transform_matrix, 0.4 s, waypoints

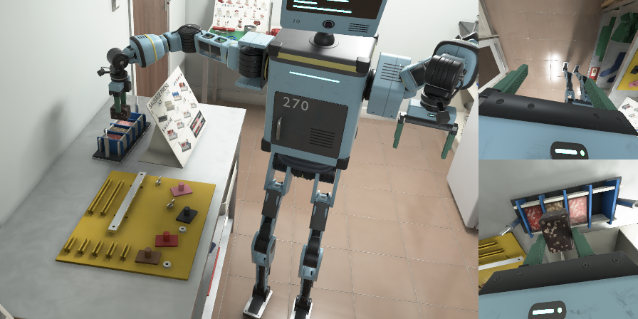R 82 -773 188, -1 0 -100, -99 -17 1, 51. L 479 354 505, 0 0 -100, 0 -100 0, 110. Base. Camera 1676 225 1130, -81 -24 -54, -33 94 7
right matrix: 0.166 -0.986 -0.011 0.082 -0.986 -0.166 -0.003 -0.773 0.002 0.011 -1.000 0.188; gripper: 0.051
left matrix: 1.000 0.001 0.000 0.479 0.001 -1.000 0.000 0.354 0.000 0.000 -1.000 0.505; gripper: 0.110
base: 0.000 0.000 0.000

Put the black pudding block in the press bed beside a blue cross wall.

right matrix: 0.122 -0.992 -0.018 -0.037 -0.992 -0.122 -0.004 -0.797 0.001 0.018 -1.000 0.156; gripper: 0.047
left matrix: 1.000 0.001 0.001 0.479 0.001 -1.000 0.000 0.354 0.001 0.000 -1.000 0.506
